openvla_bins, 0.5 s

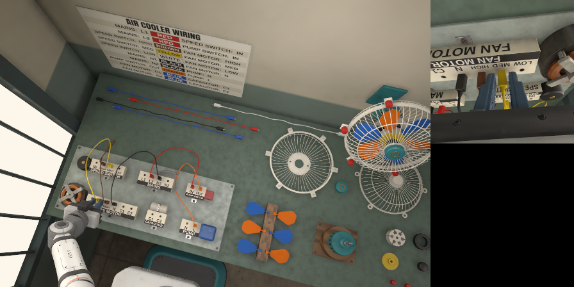R -423 211 1185, 13 -27 96, -97 -24 6, 18. Base. Camera 1255, 0 -27 -96

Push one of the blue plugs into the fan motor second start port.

125 129 68 137 133 98 50 128 128 128
